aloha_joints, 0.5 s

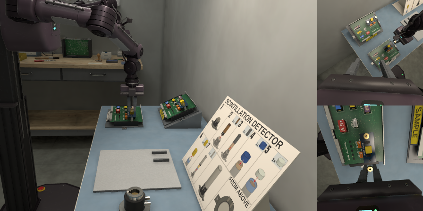R joints 84 17 -114 82 -64 -2 -113, 483 -69 893, 0 0 -100, 100 -4 0, 15. L joints 98 75 -89 127 -66 1 -78, 469 211 1139, 38 -33 -87, -65 -76 0, 60. Torso joints 842. Base. Camera 439 -1280 1321, 14 94 -32, 99 -13 4
[1.714, 1.317, -1.561, 2.211, -1.153, 0.009, -1.360, 0.54, 1.470, 0.302, -1.991, 1.429, -1.110, -0.038, -1.964, 0.13, 0.842, 0.000, 0.000, 0.000]

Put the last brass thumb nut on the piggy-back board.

[1.714, 1.317, -1.561, 2.211, -1.152, 0.010, -1.360, 0.54, 1.546, 0.215, -2.130, 1.426, -1.002, 0.047, -2.590, 0.00, 0.842, 0.000, 0.000, 0.000]
